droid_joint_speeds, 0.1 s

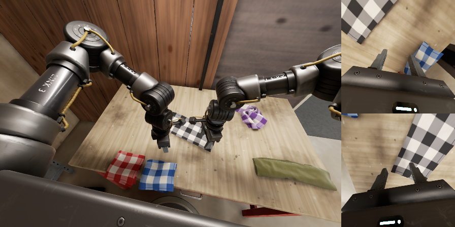R joints 99 13 -117 110 -60 1 78, 445 -91 895, -4 6 -100, 95 30 -2, 59. L joints 99 11 -118 124 -60 -10 126, 391 89 895, 3 -6 -100, -96 -30 -1, 59. Torso joints 757. Base. Camera 126 14 1448, 63 12 -77, 18 -98 0

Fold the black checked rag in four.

[0.00, -0.09, -0.08, -0.57, 0.10, 0.30, -1.01, 0.42, -0.01, -0.07, 0.02, -0.19, 0.02, 0.01, 0.53, 0.43, 0.002, 0.000, 0.000, 0.00]
